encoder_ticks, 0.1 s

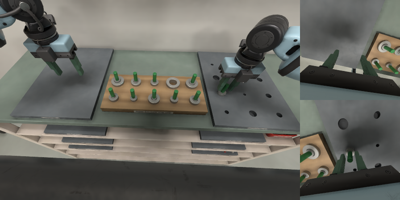R joints 109 51 -82 102 86 -93 52, 514 -274 57, 0 0 -100, -2 -100 0, 30. L joints 126 55 -94 102 -84 93 -130, 507 301 122, 0 0 -100, 5 -100 0, 67. Torso joints 406. Base. Head 3 56. Camera 185 3 439, 56 3 -83, 4 -100 0
3292,2628,1112,3205,3025,993,2634,30,3487,2670,978,3209,1095,3105,569,67,406,0,0,2048,2077,2685

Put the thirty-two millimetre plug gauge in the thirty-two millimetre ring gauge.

3288,2628,1111,3205,3021,998,2634,30,3487,2670,978,3209,1095,3105,569,67,406,0,0,2048,2077,2685
